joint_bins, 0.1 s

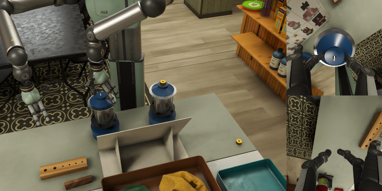R joints 96 51 -120 93 -65 3 90, 532 -353 203, 0 0 -100, 75 66 0, 15, tips 0 -17 145, 23 96 135, 0 16 147, -23 103 129. L joints 105 0 -117 101 -62 9 -102, 445 -46 261, 2 0 -100, -37 -93 -1, 49, tips 0 34 145, 23 -86 141, 0 -32 147, -23 -78 145. Torso joints 903. Base. Camera 1528 268 1146, -77 -8 -63, -8 100 -2

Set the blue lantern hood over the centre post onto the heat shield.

128 128 128 128 128 128 128 30 128 128 128 128 128 128 128 128 128 128 128 128 128 128 128 128 128 128 128 120 128 131 128 128 123 126 128 125 128 128 122 125 128 128 128 128
